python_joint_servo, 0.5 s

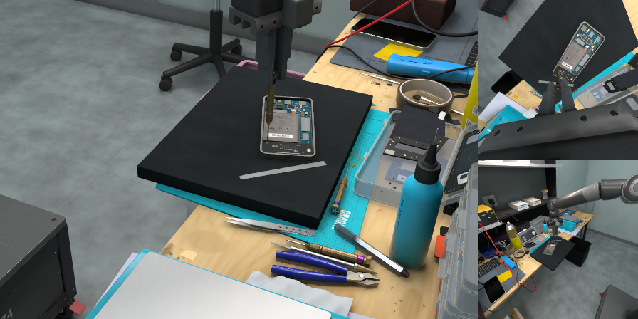R joints 10 54 24 61 -20 69 -143, 788 33 137, -1 1 -100, 40 91 1, 13. Camera 1056 -688 532, -32 76 -57, 91 42 4
arm.servo_j([0.167, 0.942, 0.427, 1.060, -0.356, 1.211, -2.499])
arm.gripper.move(0.013)

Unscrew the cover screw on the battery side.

arm.servo_j([0.069, 0.918, 0.233, 1.043, -0.191, 1.207, -1.614])
arm.gripper.move(0.011)
